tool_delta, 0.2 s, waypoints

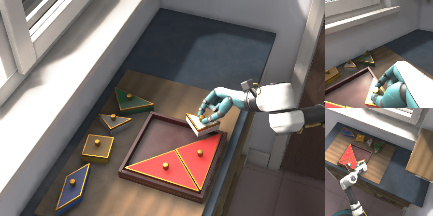R 115 975 896, -69 67 -28, -37 0 93, 3, tips 15 34 124, 16 59 125, 7 45 63, -10 42 56, -22 41 51. Base. Camera 1084, 0 72 69, 100 0 0

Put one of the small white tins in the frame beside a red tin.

R498500503500499504497t502513496i502488496m500500500r499500500l500500500 B500500500
